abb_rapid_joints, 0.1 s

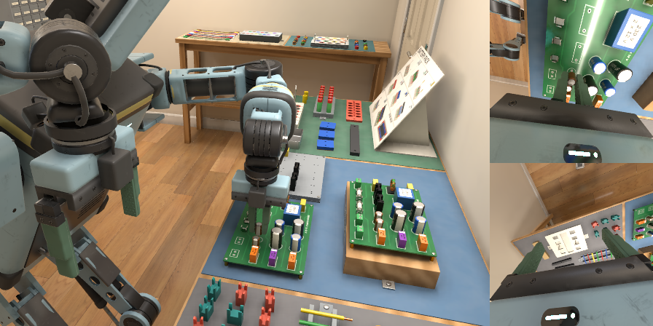R joints 19 134 35 117 137 -85 43, 380 -282 1118, 0 0 -100, 0 100 0, 110. L joints 126 25 -95 104 95 -86 -5, 472 72 901, 0 0 -100, 99 11 0, 15. Torso joints 366. Base. Camera 664 -590 1423, -29 83 -47, 94 33 2
T_ROB_R: MoveAbsJ [19.4,134.5,34.6,117.1,136.8,-84.6,43.1], vmax, fine, tool0;
T_ROB_R: g_MoveTo 110.0;
T_ROB_L: MoveAbsJ [126.0,25.4,-95.0,104.5,94.8,-86.3,-4.9], vmax, fine, tool0;
T_ROB_L: g_MoveTo 14.7;
Set_torso [365.7];
Set_base [0.0,0.0,0.0];

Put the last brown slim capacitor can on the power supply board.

T_ROB_L: MoveAbsJ [125.6,25.2,-95.3,104.4,94.3,-85.9,-4.9], vmax, fine, tool0;
T_ROB_L: g_MoveTo 10.0;
Set_base [-0.1,0.1,0.0];
